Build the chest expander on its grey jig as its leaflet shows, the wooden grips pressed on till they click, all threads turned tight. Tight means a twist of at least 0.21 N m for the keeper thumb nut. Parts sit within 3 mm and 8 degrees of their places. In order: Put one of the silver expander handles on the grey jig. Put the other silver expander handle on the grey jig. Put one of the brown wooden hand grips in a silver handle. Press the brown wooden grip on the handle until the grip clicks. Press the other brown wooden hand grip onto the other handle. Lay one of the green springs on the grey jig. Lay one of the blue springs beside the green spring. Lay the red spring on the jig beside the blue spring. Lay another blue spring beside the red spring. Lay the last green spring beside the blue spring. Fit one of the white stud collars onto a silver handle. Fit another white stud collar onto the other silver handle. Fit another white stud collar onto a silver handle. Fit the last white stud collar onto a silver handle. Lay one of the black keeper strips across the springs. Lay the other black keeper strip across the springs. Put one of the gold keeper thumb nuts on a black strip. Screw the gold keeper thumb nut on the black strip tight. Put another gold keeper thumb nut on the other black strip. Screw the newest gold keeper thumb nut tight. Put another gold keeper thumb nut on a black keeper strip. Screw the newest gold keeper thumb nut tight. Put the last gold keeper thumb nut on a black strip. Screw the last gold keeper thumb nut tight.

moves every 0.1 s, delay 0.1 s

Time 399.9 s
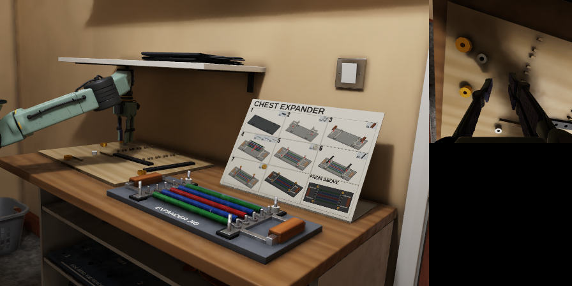C510 R410572652499600499589500454032e414521560

R495501531501498499500
R497501519
R500500508
hold
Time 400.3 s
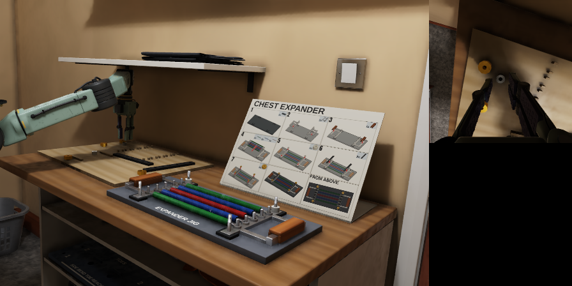C510 R407572664500600499590500456032e408524574

hold
hold
R501507499
R501513499
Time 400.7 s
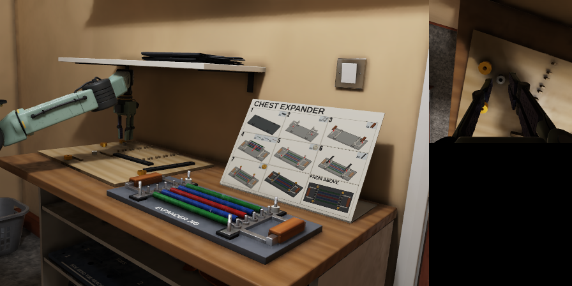C510 R408573664500600500590500456032e408524574

R501514499
R500510499500499500500
hold
R500501500
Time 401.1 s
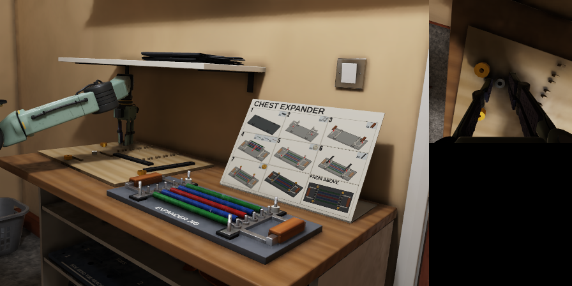C510 R408578664500600500590500456032e409526574

hold
R500500500500500500477
hold
hold
hold
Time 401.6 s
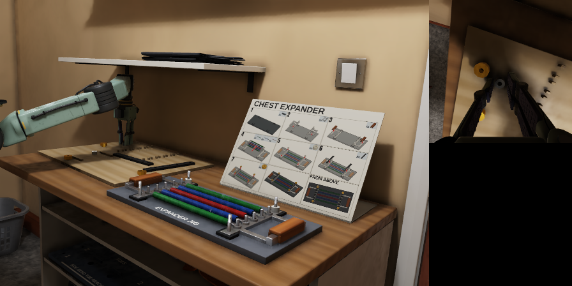C510 R408578664500600500590500456020e409526574

hold
hold
hold
hold
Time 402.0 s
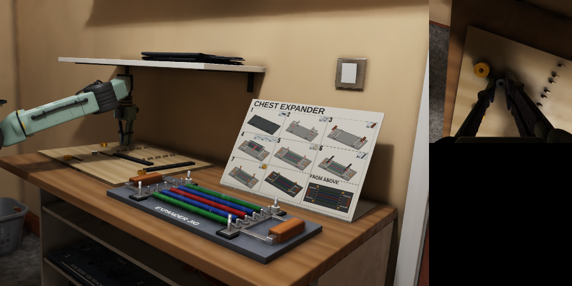C510 R408578664500600500590500456018e409526574

R501498498
R502494493500501500500
R503491484500502500500
R506491473500502500500
R508493463500502500500
